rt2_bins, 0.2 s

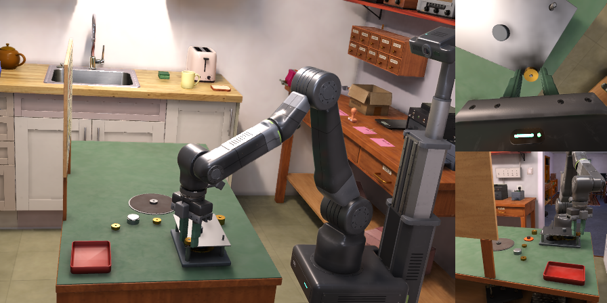R 550 145 80, 0 0 -100, -60 80 0, 33. Base. Camera 733 1509 798, -18 -93 -32, -98 15 10

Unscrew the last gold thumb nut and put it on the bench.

0 128 128 128 128 128 128 232 128 128 128
